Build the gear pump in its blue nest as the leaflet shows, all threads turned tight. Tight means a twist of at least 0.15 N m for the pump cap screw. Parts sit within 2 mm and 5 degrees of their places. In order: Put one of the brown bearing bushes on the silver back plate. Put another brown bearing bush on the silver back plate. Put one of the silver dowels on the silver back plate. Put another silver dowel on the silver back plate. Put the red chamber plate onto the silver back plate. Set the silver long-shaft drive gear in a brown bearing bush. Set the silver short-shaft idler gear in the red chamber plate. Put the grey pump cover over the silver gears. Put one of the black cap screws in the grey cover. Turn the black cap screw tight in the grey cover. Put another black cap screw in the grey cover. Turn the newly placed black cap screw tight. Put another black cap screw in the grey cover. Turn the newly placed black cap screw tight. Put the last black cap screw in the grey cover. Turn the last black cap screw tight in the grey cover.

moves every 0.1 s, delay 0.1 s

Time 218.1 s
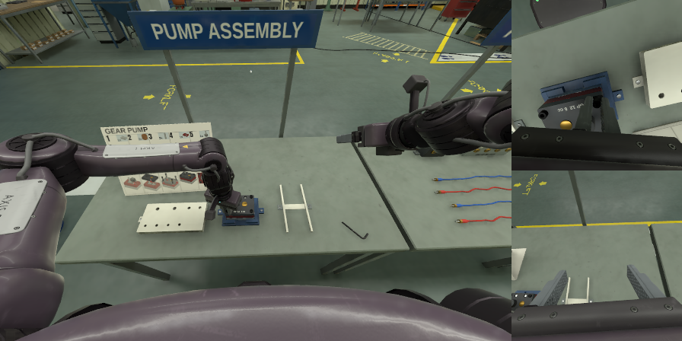C552 R570578343493571570599500510092e629547248 L473650322500600499412500548012e407555302

L498499499500554500500
L498499499500555500500e506488504
L498499499500556500500
L498499499501556500500
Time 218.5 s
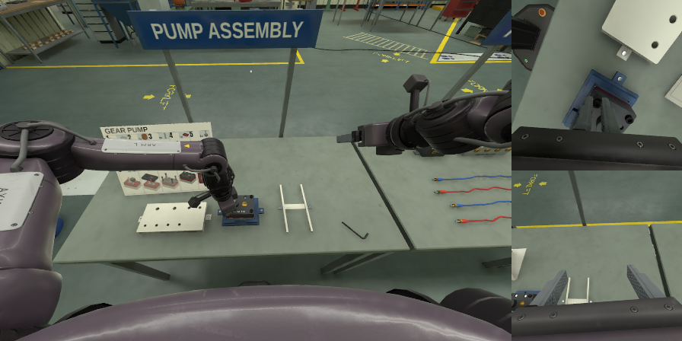C552 R570578343493571570599500510092e629547248 L473650322500600499466501594012e408552302

L498499499500555500500e507487503
L498499499500555500500
L498499499500556500500
L498499499500556500500e507487502
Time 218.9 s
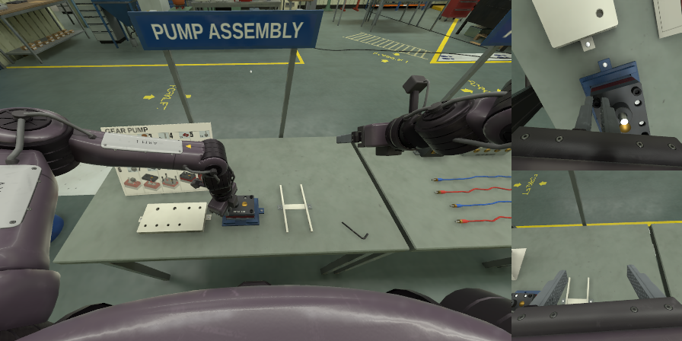C552 R570579343493571570599500510092e629547248 L473650322500600499556501583012e411546303

L499499499500555500500
L499499499500555500500
L499499499500555499500e510485502
L499499499500555499500
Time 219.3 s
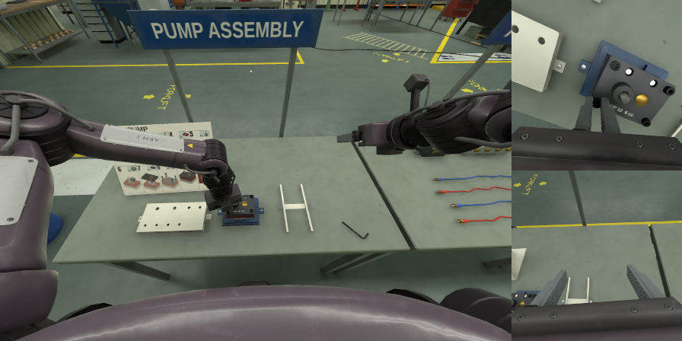C552 R570578343493571570599500510092e629547248 L473650322500600499597500524012e413541304

L499499499501555500500
L499499499501555500500
L499499499500555500500e506494501
L499499499500555500500e500498500
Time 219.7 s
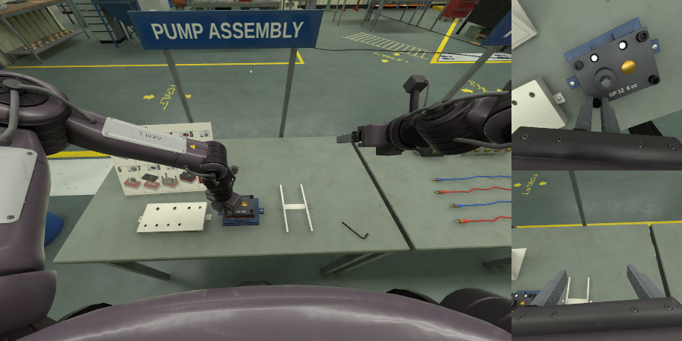C552 R570579343493571570599500510092e629547248 L473650322500600500583500444012e417535304

L499499499500555499500e500501500
L499499499500555499500e501500500
L499499499500554500500e503500501
L499498499500554500500e503501501
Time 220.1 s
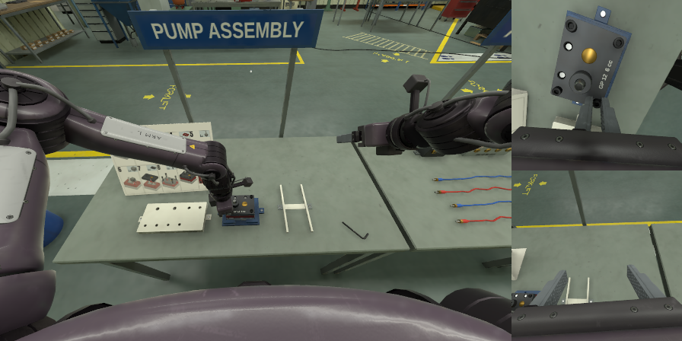C552 R570578343493571570599500510092e629547248 L473650322500600500504500400012e417534304

L499498499500555500500e500499500
L499498499500555500500
L500498499500555500500
L500498499500543500510
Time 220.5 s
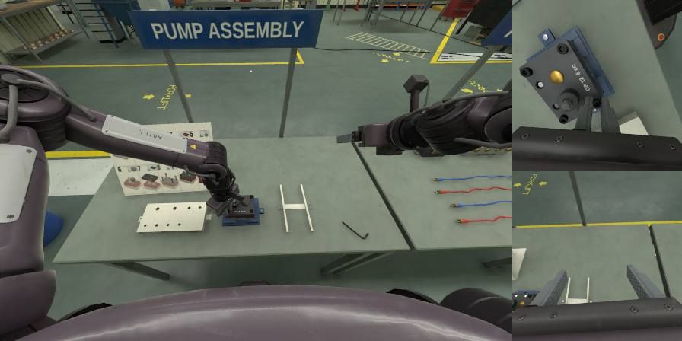C552 R570578343493571570599500510092e629547248 L473650322500600500436500423012e418533304

L499498499500521500506
hold
hold
L499499498
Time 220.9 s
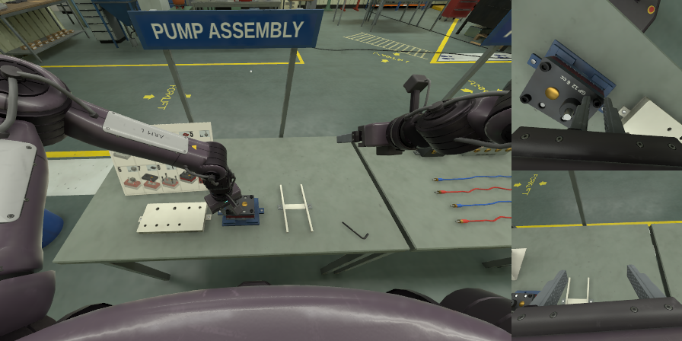C552 R570578343493571570599500510092e629547248 L473650322500600500417500445021e420530304

hold
L499500499500487500500
L499500499500465500500
L499500499500450500500
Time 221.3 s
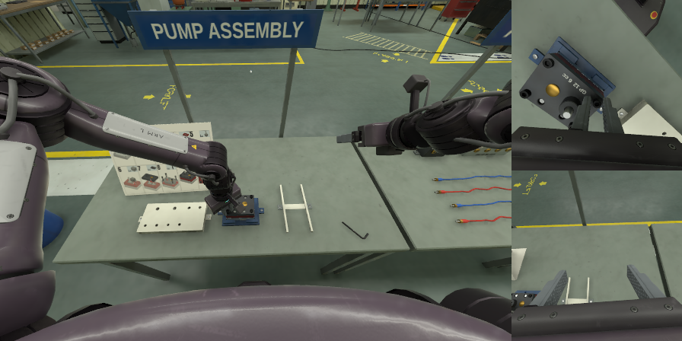C552 R570578343493571570599500510092e629547248 L473650322500600500433500426018e419532304

L499500499500446500500
L499499499500445500500
L499499499500445500500e494513500
L499500499500445500500
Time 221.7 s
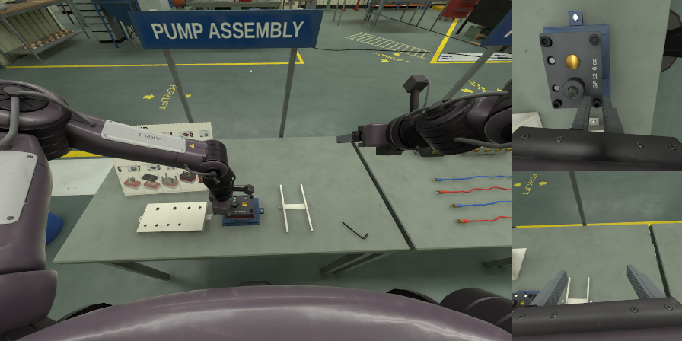C552 R570578343493571570599500510092e629547248 L473650322500600499499499400018e415538304

L499500499501445500500
L499500498501445500500
L499499499500445500500
L499499499500446500500e496512499
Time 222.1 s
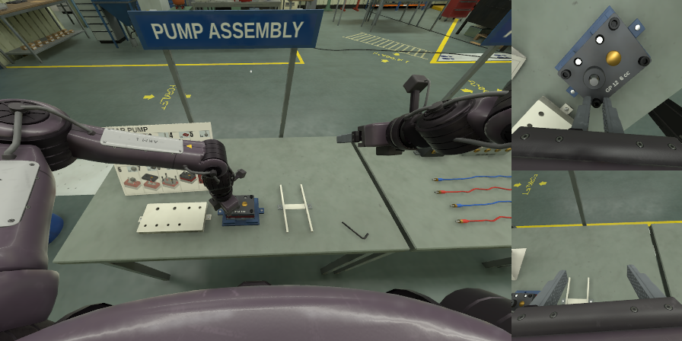C552 R570578343493571570599500510092e629547248 L473650322500600500574500433018e412544304

L499500499500446500500
L499500498500445500500
L500499499500445500500e498511500
L499499499500445500500
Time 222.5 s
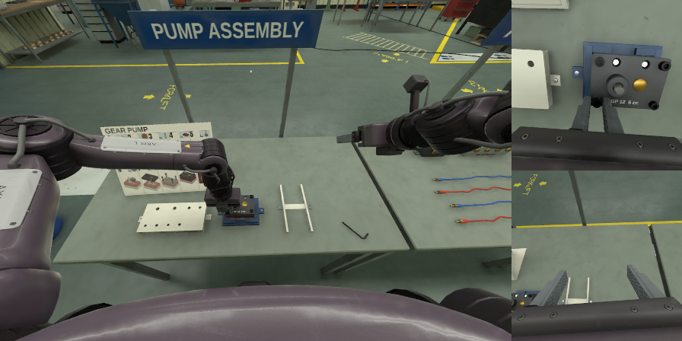C552 R570579343493571570599500510092e629547248 L473650322500600499598500520018e409551303

L499500499500445501500
L499500499500445501500e498509499
L499499499500446500500e500503500
L499499499500446500500e502500501
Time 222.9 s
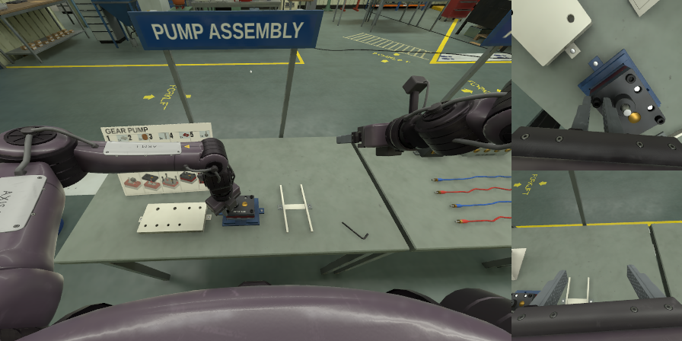C552 R570579343493571570599500510092e629547248 L473650322500600499551501586018e408554302

L500499499500445500500e502501501
L499500498500445500500e502499501
L499500498500445500500
L499499499500445500500e502500501
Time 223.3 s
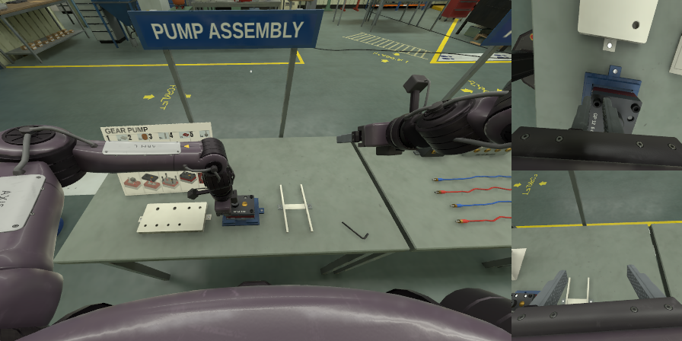C552 R570579343493571570599500510092e629547248 L473650322500600500471501596018e408555302

L499500499500445501500e503496502
L499499500500445500500
L499500499500445500500
L498500498500458500500e499506499
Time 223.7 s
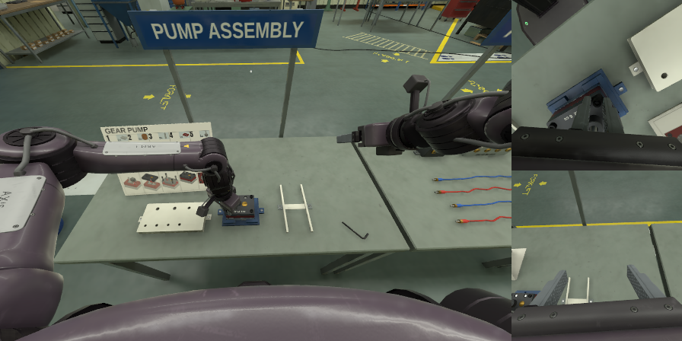C552 R570578343493571570599500510092e629547248 L473650322500600499409500542018e407556302

L499499498500480500500
hold
hold
hold
L499500499500500500482
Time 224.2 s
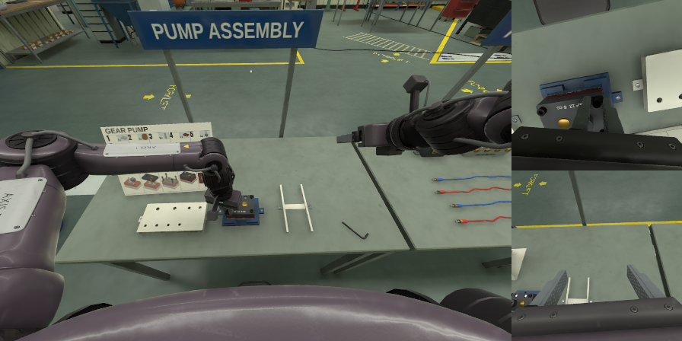C552 R570579343493571570599500510092e629547248 L473650322500600499403500525018e407556302

hold
hold
hold
hold
hold
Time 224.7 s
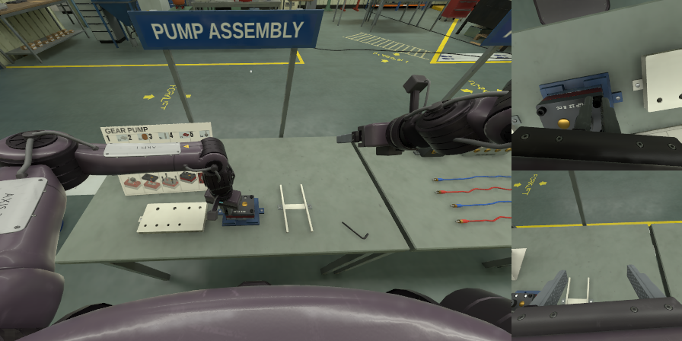C552 R570579343493571570599500510092e629547248 L473650322500600499403500525012e407556302

L499499499500513500500
L499499499500535500500
L499499499501550499500
L499499499500554499500e503490502
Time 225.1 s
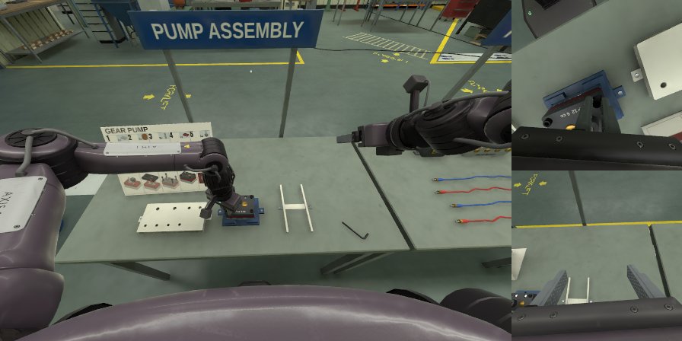C552 R570579343493571570599500510092e629547248 L473650322500600500424500565012e408554302

L499499499500554500500
L499499499500554500500e505488503
L499499499500555500500
L500499499500555500500e506487503
